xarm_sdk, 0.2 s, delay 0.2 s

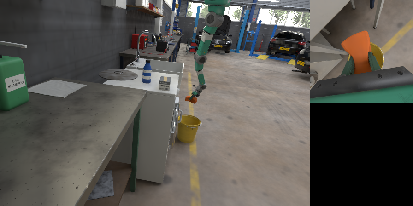R 142 -250 532, 47 -11 -87, -22 -98 0, 37. Base. Camera -410 1807 1298, 41 -83 -38, -88 -47 9
arm.set_servo_cartesian([142.2, -250.3, 532.2, 179.8, -29.1, -12.7])
arm.set_gripper_position(289)
base.move(0.0, 0.0, 0.0)

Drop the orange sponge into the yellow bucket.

arm.set_servo_cartesian([142.5, -250.5, 524.3, 179.8, -29.2, -12.7])
arm.set_gripper_position(280)
base.move(0.0, 0.2, 0.0)
